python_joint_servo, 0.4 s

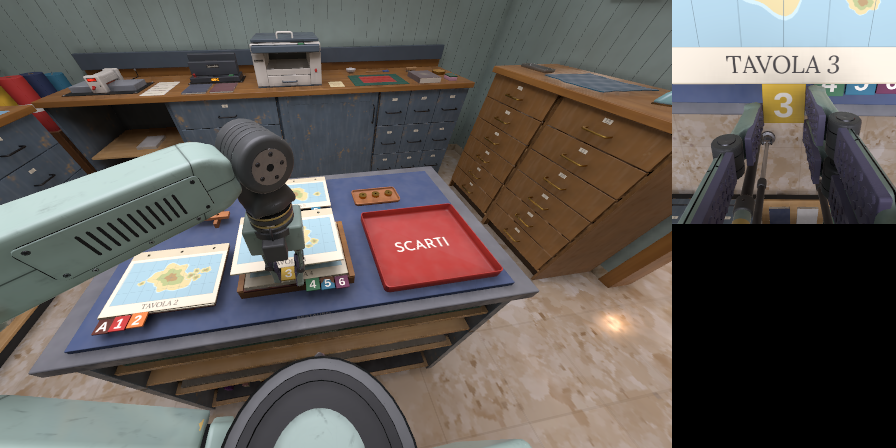R joints -87 110 60 138 54 94 -58, 489 41 975, -1 0 -100, 1 -100 0, 29. Torso joints 618. Base. Camera 237 -14 1350, 70 -11 -71, -16 -99 0
arm.servo_j([-1.513, 1.922, 1.039, 2.405, 0.940, 1.637, -1.016])
arm.gripper.move(0.029)
torso.move(0.618)
base.move(0.000, 0.000, 0.000)

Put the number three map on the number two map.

arm.servo_j([-1.702, 1.812, 1.039, 2.348, 1.017, 1.754, -0.766])
arm.gripper.move(0.020)
